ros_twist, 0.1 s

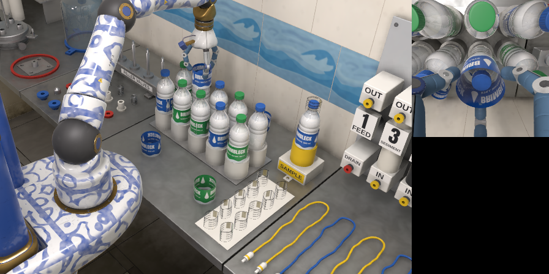R 612 152 239, -1 0 -100, 49 87 0, 64, tips 0 -39 147, 34 20 147, -35 21 147. Base. Camera -341 -814 1027, 56 55 -62, 72 -69 4

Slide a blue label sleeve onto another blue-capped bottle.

twist: {linear: {x: 0.000, y: -0.004, z: -0.185}, angular: {x: 0.00, y: 0.00, z: 0.00}}
gripper: {position: 0.050}
thumb: {thumb_x: 0.000, thumb_y: 0.000, thumb_z: 0.000}
index: {index_x: 0.000, index_y: 0.000, index_z: 0.000}
middle: {middle_x: 0.000, middle_y: 0.000, middle_z: 0.000}
cmd_vel: {linear: {x: 0.000, y: 0.000}, angular: {z: 0.00}}
